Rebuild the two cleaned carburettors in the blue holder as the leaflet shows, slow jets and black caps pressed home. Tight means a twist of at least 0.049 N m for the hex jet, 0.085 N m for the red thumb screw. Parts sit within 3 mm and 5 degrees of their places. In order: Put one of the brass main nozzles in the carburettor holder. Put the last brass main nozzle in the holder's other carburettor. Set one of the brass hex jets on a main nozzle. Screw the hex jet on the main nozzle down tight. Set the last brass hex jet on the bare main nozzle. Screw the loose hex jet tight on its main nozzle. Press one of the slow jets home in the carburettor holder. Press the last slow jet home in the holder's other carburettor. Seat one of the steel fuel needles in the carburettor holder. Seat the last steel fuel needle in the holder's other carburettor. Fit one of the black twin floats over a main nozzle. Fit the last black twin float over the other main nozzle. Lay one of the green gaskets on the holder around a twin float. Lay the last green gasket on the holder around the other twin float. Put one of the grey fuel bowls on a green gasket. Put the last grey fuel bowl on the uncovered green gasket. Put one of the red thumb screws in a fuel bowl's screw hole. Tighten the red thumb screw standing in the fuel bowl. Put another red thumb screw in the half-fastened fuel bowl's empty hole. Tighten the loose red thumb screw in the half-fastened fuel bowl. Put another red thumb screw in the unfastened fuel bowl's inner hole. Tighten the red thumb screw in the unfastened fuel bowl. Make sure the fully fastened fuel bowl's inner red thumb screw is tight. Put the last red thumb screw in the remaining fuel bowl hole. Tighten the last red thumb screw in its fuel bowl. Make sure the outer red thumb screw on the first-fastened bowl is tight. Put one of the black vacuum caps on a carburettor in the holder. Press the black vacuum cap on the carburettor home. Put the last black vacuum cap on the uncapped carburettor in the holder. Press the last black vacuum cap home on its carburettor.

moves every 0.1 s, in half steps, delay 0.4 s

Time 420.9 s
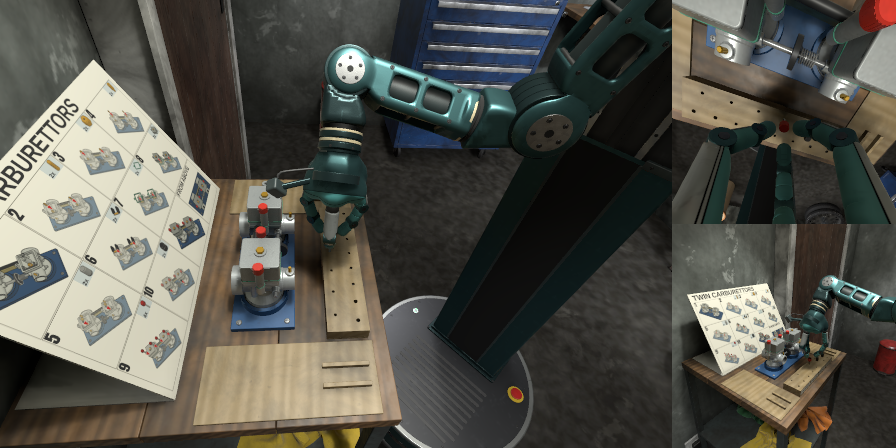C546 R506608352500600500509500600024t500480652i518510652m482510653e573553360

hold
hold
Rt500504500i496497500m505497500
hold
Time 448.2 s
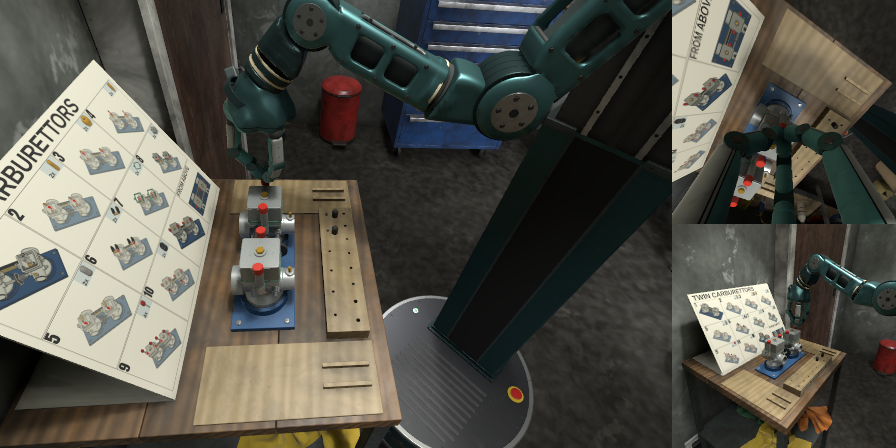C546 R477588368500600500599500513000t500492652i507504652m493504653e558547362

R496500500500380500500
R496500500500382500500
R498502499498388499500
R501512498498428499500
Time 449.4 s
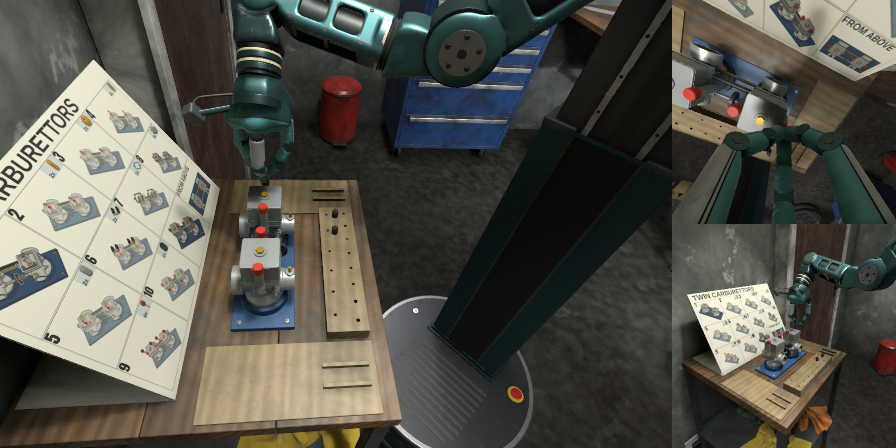C546 R477589368499600500521500598000t500492652i507504651m493504653e546539369

R501510498500614500500i488493493m515491491
R498498499501576503500t500511494i487492492m516491490
R498488499501526503500t500512493i486492491m517490489
R497486501500462500500t500513493i485491490m518490488
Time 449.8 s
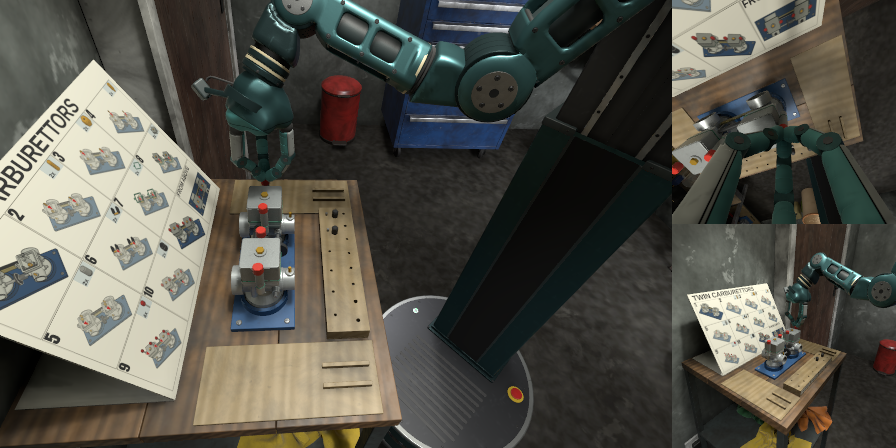C546 R478590368500600500581500559000t500493652i506503651m493504652e554545365

R499490502500412500500t500512493i486492490m517490488
R501496503499386502500t500513493i485491490
R500498500499382502500t500514492i484491489m519489487
R498500499500380500500i483490488m520489486
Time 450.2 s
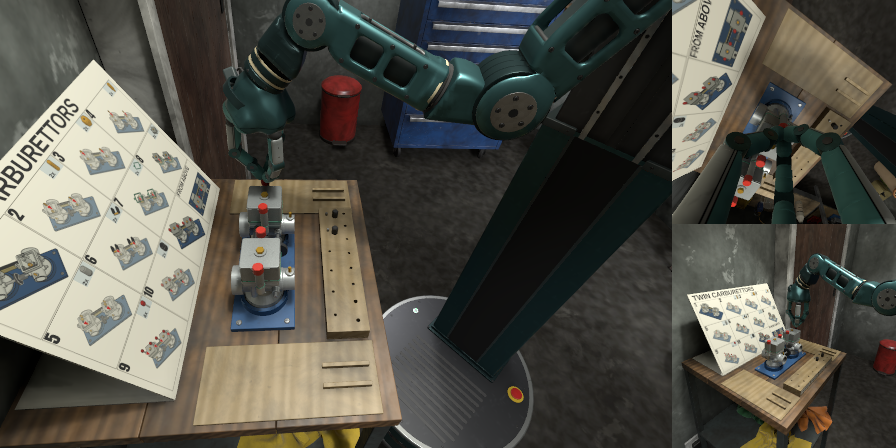C546 R477588367500600500599500513000t500493652i506503651m494503652e558547362

R496500499500380500500t500515491i482489487m520488485
R497500501498382499500t500516490i481489486m521488484
R497502501498390499500t500510494i487493492m515492490
R500512500498426499500t500503498i496498498m506497496
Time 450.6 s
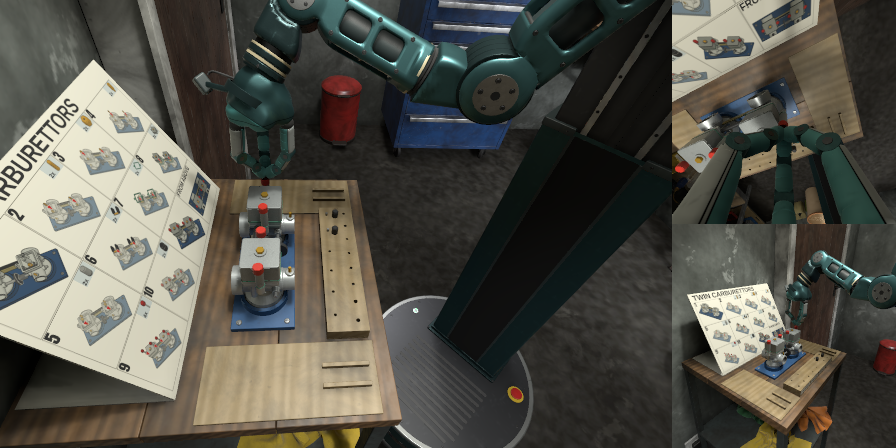C546 R478588368500600500562500579000t500493652i506503651m494503652e550542367

R501522498500476500500t500501499i499499499m503498498
R502520501500542500500
R500514500502590501500
R500512500500616500500t500506497i494496497m509495495
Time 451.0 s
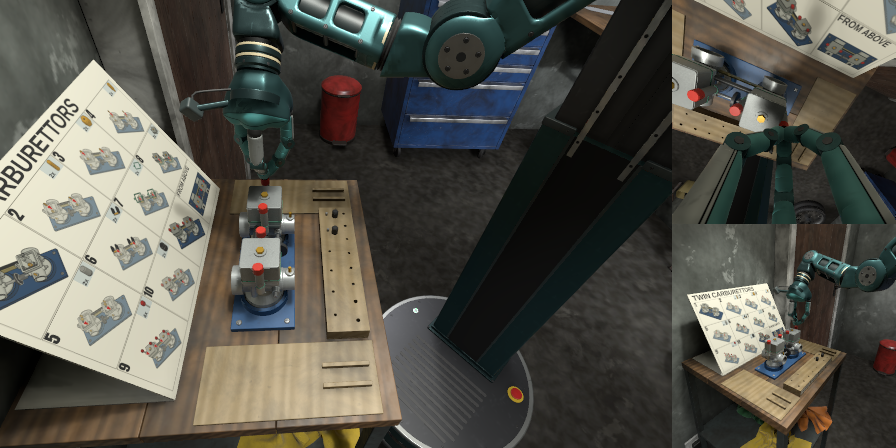C546 R477588368500600500487500599000t500493652i506503651m494503652e539532370

R500512500500622500500t500507496i493496496m510494494
R500512500500624500500t500508496i491495495m511493493
R500512500500624500500t500509496i490494495m513493493
R500512500499622502500i489494494m514492492
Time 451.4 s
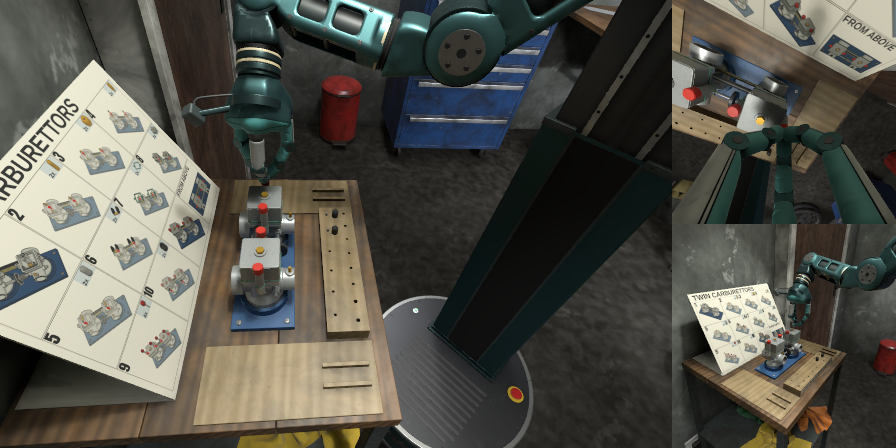C546 R477590368500600500520500598000t500492652i506504650m493504652e546539369

R500510500499614502500t500510495i488493493m515491491
R498498499499576502500t500511494i487492492m516491490
R498488499500526500500t500512494i486492492m517490489
R497486501502462501500t500513493i485491491m518490488
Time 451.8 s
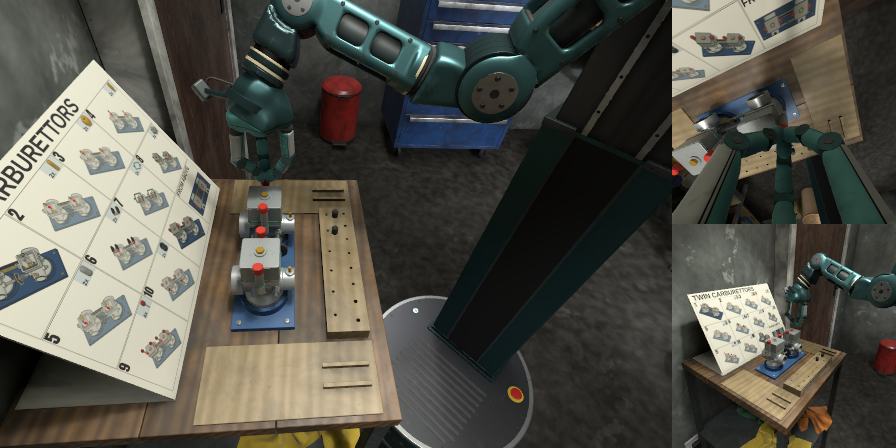C546 R478590368501600500581499559000t500493651i506503650m493504652e555545365

R499490502500412500500
R501496503499386502500t500513492i484491489
R500498500499380502500t500514491i483490488m519489486
R498500499499380502500t500515491i482490487m520488485
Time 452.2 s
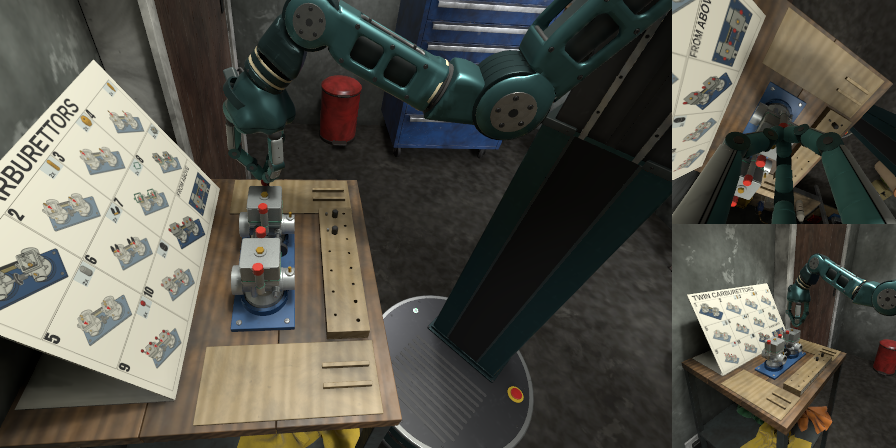C546 R477589367501600500599499513000t500493652i506503651m494503652e558547362

R496500500500380500500i481489487m521488485
R497498501500382500500t500516491i480489486m522487484
R498500499498390499500t500511494i487492492m515491490
R501512498498428499500t500504498i496497497m506496496
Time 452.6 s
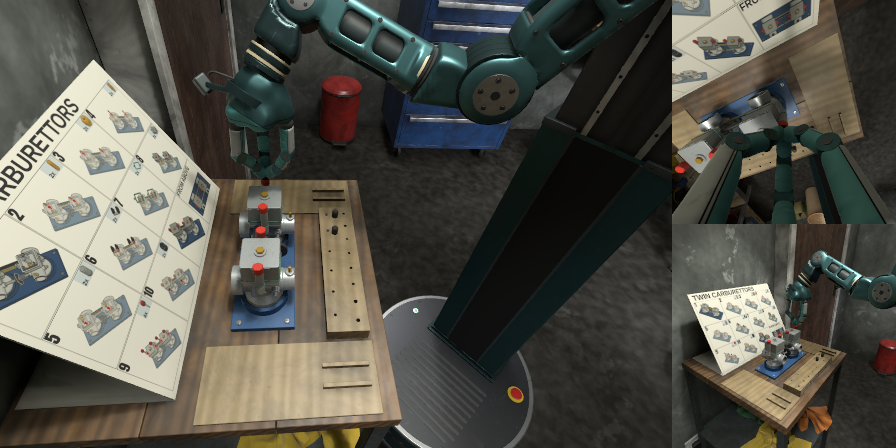C546 R478588368500600500561500579000t500493652i506503651m494503652e550542367

R500522500500476500500t500501499i499499499m503498498
R502520501500540500500
R500516500500590500500
R500514500500616500500
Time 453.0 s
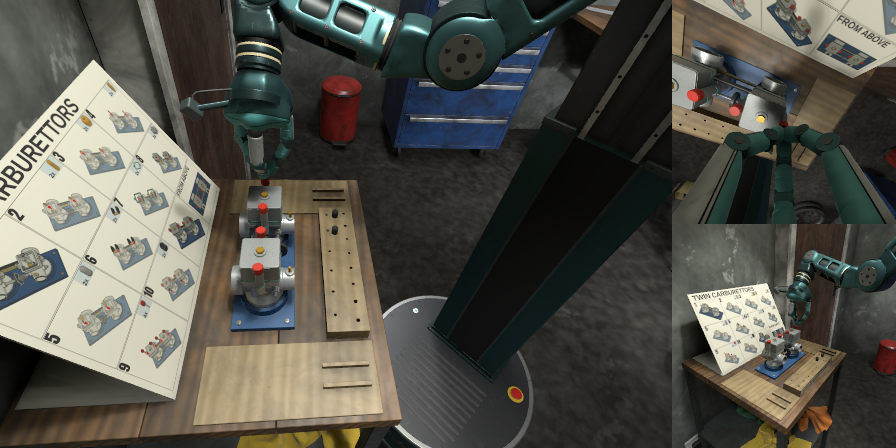C546 R477588368500600500487500599000t500493652i506503651m494503652e539533370

R500514500500622500500
R501514498500624500500
R499514497500624500500t500506497i493496496m507496497
R499514497500622500500t500507497i491495495m508495496
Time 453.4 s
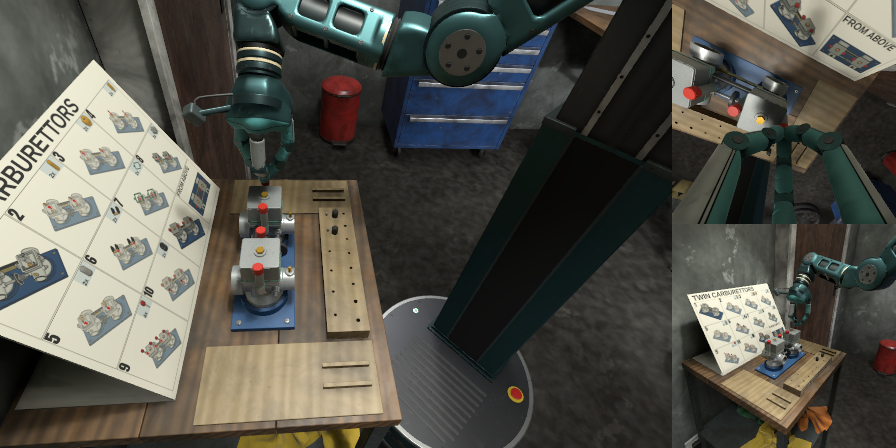C546 R478590368500600500520500598000t500491652i507504652m494503651e546539369

R498512499499614502500t500508496i490494494m510494495
R498512499501576503500t500509495i489494493m511494494
hold
Rt500505498i494497497m506496498
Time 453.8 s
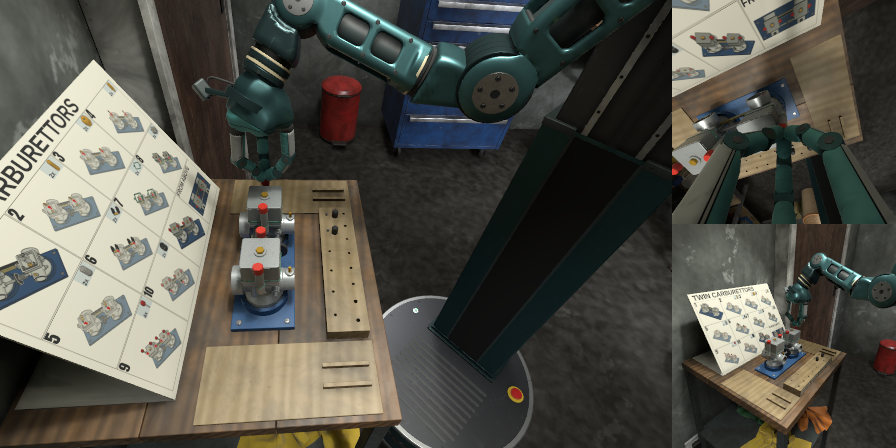C546 R478590368501600500587499550000t500492652i507504651m494503651e556546364

R497512501500502500500
R497510501
R497500501t500506497i492496496m508496496
R497488501500494500500t500507497i491495496m509495496
